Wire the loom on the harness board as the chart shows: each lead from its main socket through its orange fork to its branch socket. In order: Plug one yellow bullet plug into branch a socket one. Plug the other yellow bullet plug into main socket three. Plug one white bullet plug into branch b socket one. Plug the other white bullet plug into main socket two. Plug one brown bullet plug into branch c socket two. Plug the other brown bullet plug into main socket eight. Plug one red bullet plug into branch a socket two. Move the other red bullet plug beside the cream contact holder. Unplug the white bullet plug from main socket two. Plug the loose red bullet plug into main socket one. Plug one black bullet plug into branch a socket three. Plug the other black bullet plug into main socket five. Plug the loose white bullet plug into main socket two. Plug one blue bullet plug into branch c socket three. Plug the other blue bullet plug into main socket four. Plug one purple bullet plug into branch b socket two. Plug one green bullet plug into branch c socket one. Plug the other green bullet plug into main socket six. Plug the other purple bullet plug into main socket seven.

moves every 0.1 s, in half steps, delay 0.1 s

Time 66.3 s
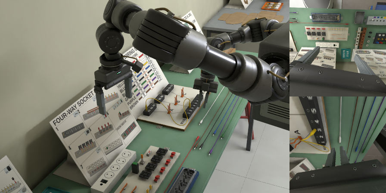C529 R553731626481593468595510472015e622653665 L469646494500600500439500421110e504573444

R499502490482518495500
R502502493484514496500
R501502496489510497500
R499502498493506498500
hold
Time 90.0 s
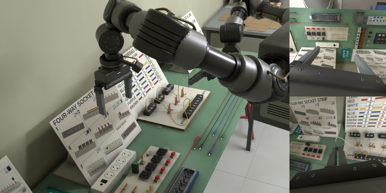C529 R536689605424564508511500599008e601620659 L469646494500600500439500421110e504573444

R496530495
R499520496
R499508498
hold
hold
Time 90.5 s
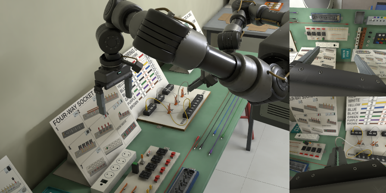C529 R535694605424564508510500599008e601626659 L469646494500600500439500421110e504573444

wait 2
R493508498500502500500
R486516496500504500500
R475528493500510500500
R465538493500514500500
R458552499500520500500
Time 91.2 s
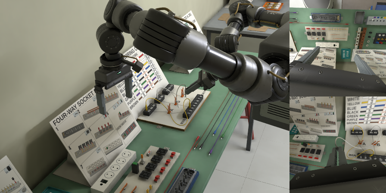C529 R530699603424564512517501599008e595630655 L469646494500600500439500421110e504573444

R460558512500524500500
R473556529500526500500e472534467
R489550547502526499500e489532484
R507542569502524499500e516524512
R524532585500520500500e544508537
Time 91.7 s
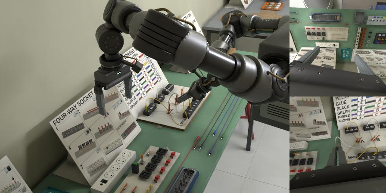C529 R525713612429565529538500593008e591639649 L469646494500600500439500421110e504572444

R539526591501514502500e562492555
R546526589
R547532578500502500500
R539534564e564494540
R530540547e556518530
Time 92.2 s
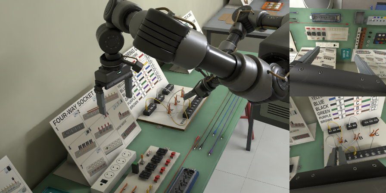C529 R535721633431564534544500590008e607636662 L469646494500600500439500421110e504573444

R522544533e547534520
R512542519e536542510
R507538510e526542503
R501530502e516536499
R500526500e510528497
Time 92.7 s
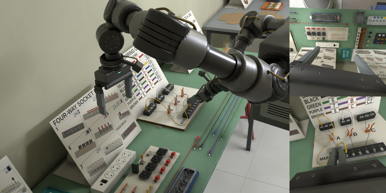C529 R538731638431564533544500590008e616646665 L469646494500600500439500421110e504573444

R500520500e508522498
R502518499e510522497
R500514500e510522497
R500514500e510520497
R499510498
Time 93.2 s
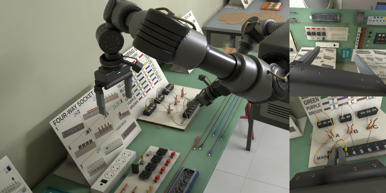C529 R538735639431564533543500590008e618652664 L469646494500600500439500421110e504572444

R502510499
R502508499
hold
R500506500
hold
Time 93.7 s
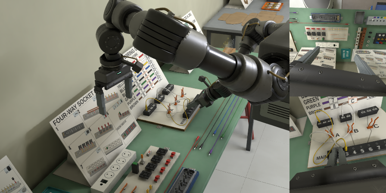C529 R538736638431564534544500590008e618653664 L469646494500600500439500421110e504572444

hold
hold
R502508499
R502516499498500499500e510520497
R502520499e514524498
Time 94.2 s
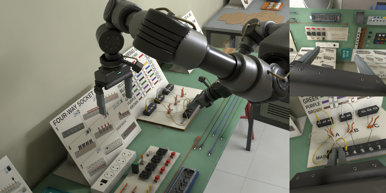C529 R538737638431564534544500590008e619654663 L469646494500600500439500421110e504572444

R504524501e513526496
R504526501498500494500
R502524501
hold
hold
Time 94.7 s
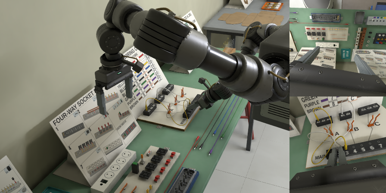C529 R538739638431564534544500590008e620657663 L469646493500600500439500421110e504572444

hold
R502510499499498496500
R500502500499498498510
R500500500499498498507
hold
hold
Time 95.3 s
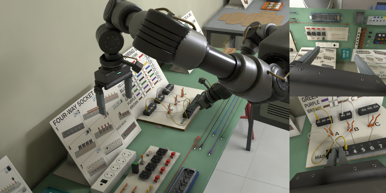C529 R538739638431564533543500590018e620657663 L469646494500600500439500421110e504573444

R502498499
R504496499
R508490498
R513480494
R518468491
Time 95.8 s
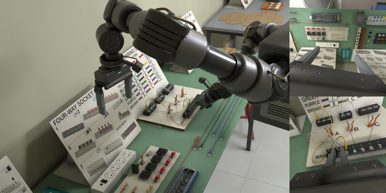C529 R539737638431564533543500590015e622655664 L469646494500600500439500421110e504572444

R524456491
R527450494501498498500
R531448499502494493500
R533450505503490489500
R534454515504486484500
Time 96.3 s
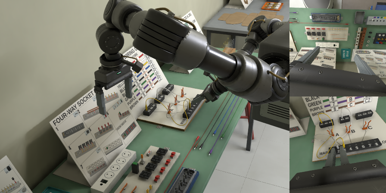C529 R546725637432566532541498591015e629648669 L469646494500600500439500421110e504572444

R534464524507484481500
R537478533508480477500
R538490539509476473500
R539496543508476471500
R538496545510476470500
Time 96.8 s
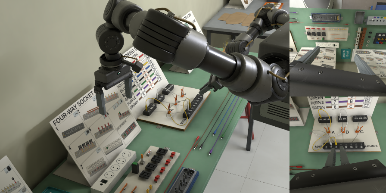C529 R555719644440576525523486596015e635635673 L469646494500600500439500421110e504572444

R538498545510474470500e512448507
R537496543508474471500e514452504
R538498545508474471500
R540498545510474470500
R540502545510474470500
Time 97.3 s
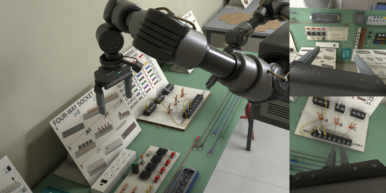C529 R565718655456588520495475597015e639624675 L469646494500600500439500421110e504572444

R538502545510476470500
R538504545509476473500
R538506545511474472500
R538508545511474472500
R538508545510474470500
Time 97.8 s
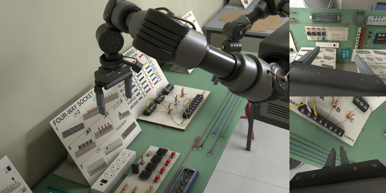C529 R575719667475595521466471590015e640620675 L469646494500600500439500421110e504572444

R539508547508476471500e491498498
R539508547509476473500e494506500
R540510547511474472500
R539510549511474472500e485506498
R539510547510476470500e487514498
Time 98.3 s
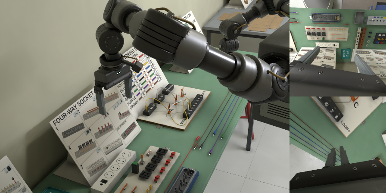C529 R585721679494597525440476576015e638620674 L469646494500600500439500421110e504572444

R539512547510476470500
R539514547511474472500
R539518547511474472500
R536520546509476473500
R532520541507478475500
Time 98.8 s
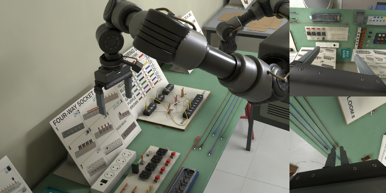C529 R595725692512593534420488559015e633623673 L469646494500600500439500421110e504573444

R527522536507482479500
R523522529508486483500
R516520520505488488500e495526497
R512516513504492493500e502524499
R509514508503496495500e502522499
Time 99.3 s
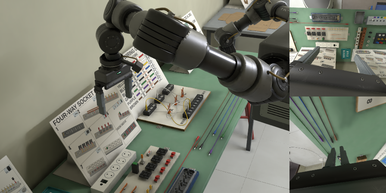C529 R600730699521589541412499547015e631628673 L469646494500600500439500421110e504572444

R501512504e500512500
Re500504500
R500502500
hold
hold
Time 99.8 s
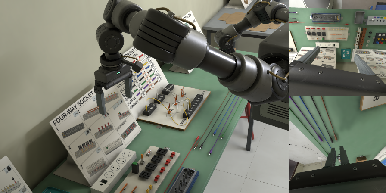C529 R601732700522588542411500546015e630630673 L469646494500600500439500421110e504572444

hold
hold
R500502500504500499500
R500508500508500498500
R502516499513500494500
R504522501518500491500
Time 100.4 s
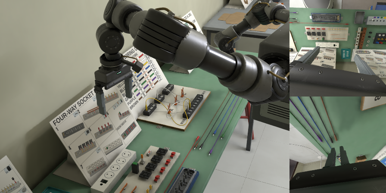C529 R601734700523586546411499546015e628632672 L469646494500600500439500421110e504572444

R505528503523500487500
R505532505525500487500
R505534505521500488500
R505534505518500491500
R506534507511500495500
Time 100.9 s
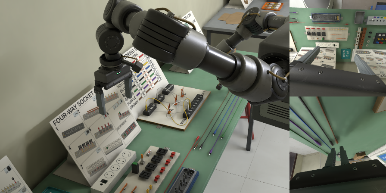C529 R603742701532573561411500546015e616643665 L469646494500600500439500421110e504572444

R504530507506500498500
R504524505
R501518502
R500512500
R502510499
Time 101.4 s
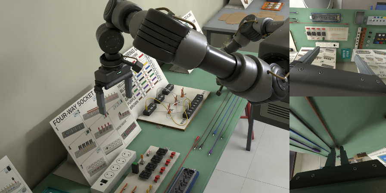C529 R603748702532571563411499546014e614648663 L469646494500600500439500421110e504572444

R502506499
hold
R502502501
R502502501500500500486
L501500502
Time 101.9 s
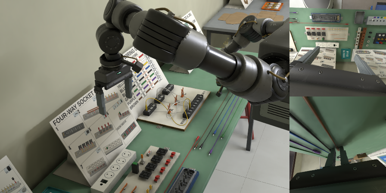C529 R603748702532571563411499546014e614649663 L469646494500600500439500421110e504572444

hold
hold
R499502502
hold
hold
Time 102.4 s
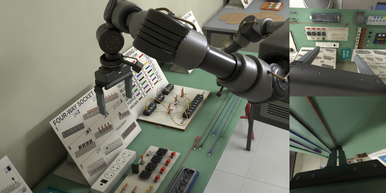C529 R603748702532571563411500546008e614649663 L469646494500600500439500421110e504572444

hold
hold
hold
hold
R499496502
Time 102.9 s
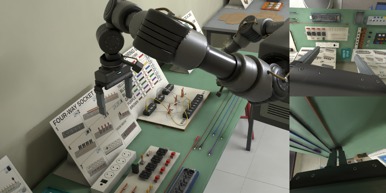C529 R603748702532570563411500546008e614649663 L469646494500600500439500421110e504572444

R499488502
R494474502499502502500
R489462499497504505500 L499498498
R479448498497508511500
R468438499494512516500
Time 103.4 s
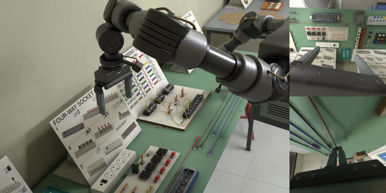C529 R601741702531573561412497548008e616643665 L469646494500600500439500421110e504572444

R458432499492516521500 L501500502
R450430500491520526500
R442428500491522527500
R437430499490522530500
R439436497490522530500e506448507
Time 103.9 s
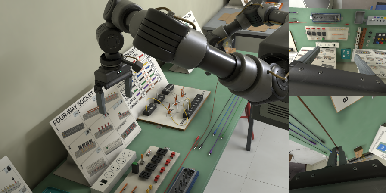C529 R587723702523583550424482563008e619629669 L469646494500600500439500421110e504572444

R439442497490522532500e503452503
R437450497490522532500 L501500498
R437460499488522531500
R437470499488524531500
R439476499490522532500
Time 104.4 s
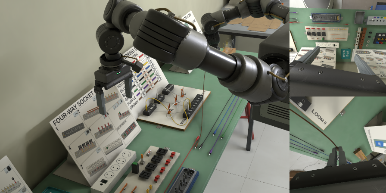C529 R572711701508592539446471579008e620621669 L469646494500600500439500421110e504573444

R439478499490522532500
R442478500490522532500
R444480500490522530500
R442482500490522532500
R441488498488522532500
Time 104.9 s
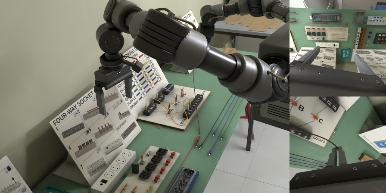C529 R556706701489594531472467590008e620621669 L469646494500600500439500421110e504573444

R444492500488522532500
R443498498490524532500
R443502498490524532500
R443506498490522532500
R444506500490522532500
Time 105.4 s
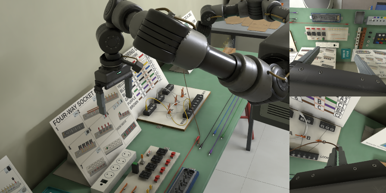C529 R541705700468591527500472596008e621626670 L469646494500600500439500421110e504573444

R444508500490522532500
R443512498490522532500
R445518497490522532500
R445524497490522532500
R447532496490522530500
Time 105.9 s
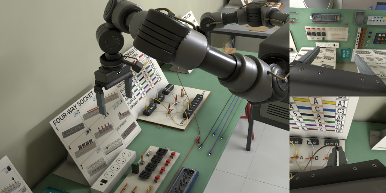C529 R527709700450582527526485595008e620635669 L469646494500600500439500421110e504573444

R449540498490522530500
R456548498491518527500
R464552498494514523500
R475554499496512516500
R482554497497508511500
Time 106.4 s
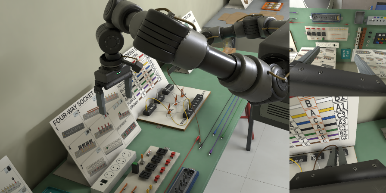C529 R516721700438572530542499591008e616649664 L469646494500600500439500421110e504573444

R491550498500504506500
R498544499
R500536500
R500530500
R500522500
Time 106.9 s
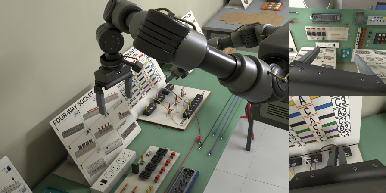C529 R515732700436571531544500590008e613656660 L469646494500600500439500421110e504573444

R502520499
R501516498
R500514500
R500510500
R500508500
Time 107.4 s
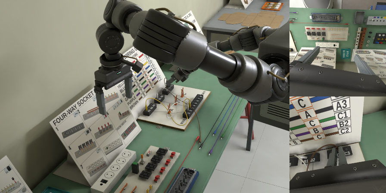C529 R515736700436571531544500590008e612659658 L469646494500600500439500421110e504573444

R500508500
R500508500
R500508500
hold
hold
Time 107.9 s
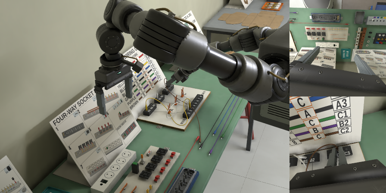C529 R515736700436570531544500590008e612659658 L469646494500600500439500421110e504573444

hold
R502514499
R502520499498500499500
R502524499
R504524499
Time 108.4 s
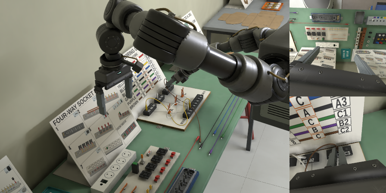C529 R515737700436570531544500590008e612660657 L469646493500600500439500421110e504573444

R504528499498500494500
R502530499
R502526499
hold
hold
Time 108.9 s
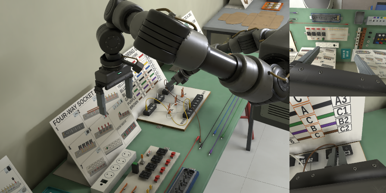C529 R515739700436570531544500590008e611661656 L469646493500600500439500421110e504573444

hold
hold
hold
hold
hold
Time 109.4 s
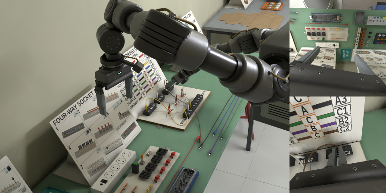C529 R515739700436570531544500590008e611661656 L469646493500600500439500421110e504573444

hold
hold
hold
hold
hold
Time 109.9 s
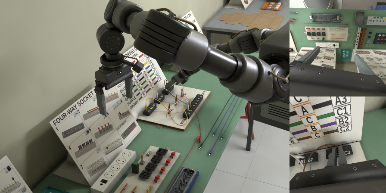C529 R515739700436570531544500590008e611661656 L469646493500600500439500421110e504573444

R502510499497500497500
R500502500498500499510
R500500500499500498507
hold
hold
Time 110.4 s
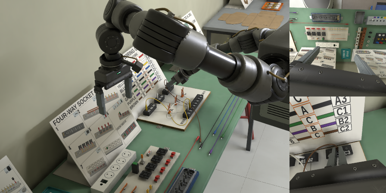C529 R515739700436571531544500590015e611661657 L469646494500600500439500421110e504573444

R499498498
R503494497
R508490498
R513478496 L501500502
R519468493
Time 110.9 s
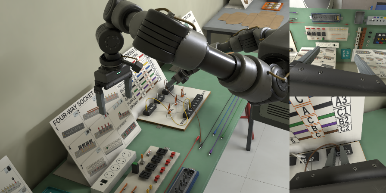C529 R516737699437571531544500590015e614659659 L469646494500600500439500421110e504573444

R521456488498500501500
R524450481496502499500
R523444471493504496500
R524448460490508495500
R524454452487512491500
